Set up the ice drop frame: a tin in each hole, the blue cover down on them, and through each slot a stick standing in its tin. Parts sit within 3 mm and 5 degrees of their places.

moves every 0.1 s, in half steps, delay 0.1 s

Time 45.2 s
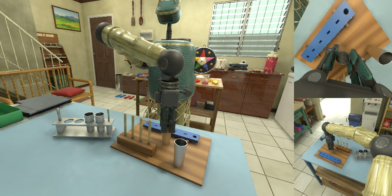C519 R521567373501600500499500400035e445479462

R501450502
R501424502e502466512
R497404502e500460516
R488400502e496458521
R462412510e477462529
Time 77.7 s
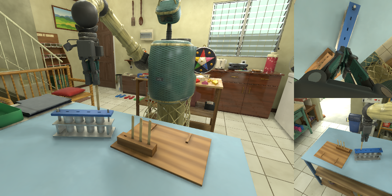C519 R447530392500600500500500600001e425436505

R500510500
R500510500
R502510499
Re491506500
hold
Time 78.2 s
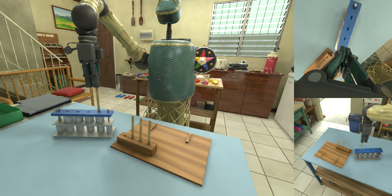C519 R447532392500600501500499600001e424437504

hold
hold
hold
hold
R500508500
R500520500
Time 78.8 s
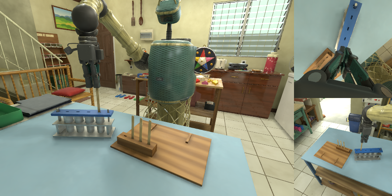C519 R447533392500600500500500600001e423438504

R500538500
R500552500
R500562500e491522484
R500562500
R500556500
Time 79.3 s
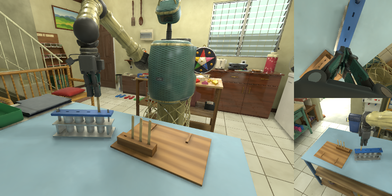C519 R447544392500600501500499600001e423441501

R503542501
R503528501
R500516500
R498508501
R500502500500500500516
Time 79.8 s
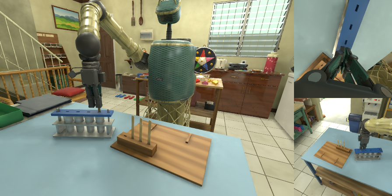C519 R447554392500600501500499600001e422444498

hold
hold
hold
hold
hold
R500500500
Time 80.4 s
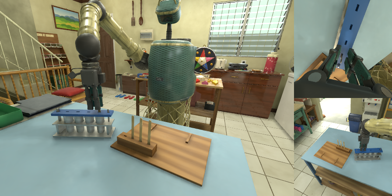C519 R447555392500600501500499600022e422444498

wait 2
R500484500e495498507
R503468498500502500500e499492510
R519460489500508500500e515484503
R541462479500514500500e534482488
R565476465501522502500e556486469
